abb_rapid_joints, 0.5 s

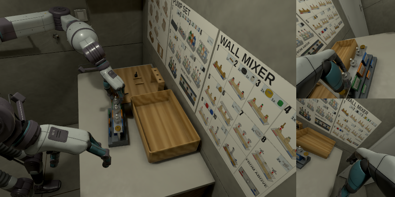R joints 62 60 -17 125 61 -99 38, 612 -354 1210, 1 0 -100, 100 0 1, 119, tips 21 -14 152, 30 130 154, 6 130 154. L joints 101 48 -89 112 64 -56 36, 692 77 1039, -2 -1 -100, -82 57 1, 16, tips 21 -34 153, 23 -85 155, 9 -56 80. Torso joints 513. Camera 765 -637 1711, 10 72 -69, 99 -11 2
T_ROB_R: MoveAbsJ [61.5,60.4,-16.5,124.7,60.5,-99.1,38.2], vmax, fine, tool0;
T_ROB_R: g_MoveTo 119.0;
T_ROB_R: Set_thumb [21.3,-13.7,151.9];
T_ROB_R: Set_index [29.9,129.7,153.6];
T_ROB_R: Set_middle [5.8,130.3,154.5];
T_ROB_L: MoveAbsJ [101.4,48.1,-89.2,112.1,64.5,-56.3,36.0], vmax, fine, tool0;
T_ROB_L: g_MoveTo 15.8;
T_ROB_L: Set_thumb [21.1,-34.0,152.8];
T_ROB_L: Set_index [22.7,-84.9,154.6];
T_ROB_L: Set_middle [8.9,-55.6,79.6];
Set_torso [513.4];

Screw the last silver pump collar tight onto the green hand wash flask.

T_ROB_R: MoveAbsJ [61.4,60.4,-16.6,124.6,60.5,-99.0,38.2], vmax, fine, tool0;
T_ROB_R: Set_thumb [21.2,-13.5,151.9];
T_ROB_R: Set_index [30.0,129.5,153.6];
T_ROB_R: Set_middle [5.7,130.2,154.5];
T_ROB_L: MoveAbsJ [93.8,36.8,-80.8,113.8,43.5,-99.4,94.0], vmax, fine, tool0;
T_ROB_L: g_MoveTo 14.4;
T_ROB_L: Set_thumb [21.3,-34.8,153.2];
T_ROB_L: Set_index [22.7,-82.7,154.7];
T_ROB_L: Set_middle [8.9,-54.6,92.6];
